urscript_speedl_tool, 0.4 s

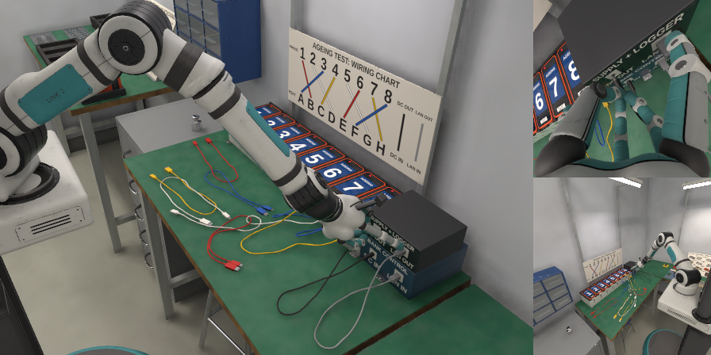R 213 730 837, 57 74 35, -63 67 -39, 1, tips 0 -7 143, 89 -29 145, 7 6 145, -7 6 145, -89 -29 145. Base. Camera 861, -1 57 82, 100 1 0

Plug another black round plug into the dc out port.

speedl(in_tool([0.002, -0.005, 0.005, 0.00, 0.00, 0.00]), a=5)
rq_move(255)
set_thumb([0.000, 0.000, 0.000])
set_index([0.000, 0.000, 0.000])
set_middle([0.000, 0.000, 0.000])
set_ring([0.000, 0.000, 0.000])
set_little([0.000, 0.000, 0.000])
set_base([0.000, 0.000, 0.000])
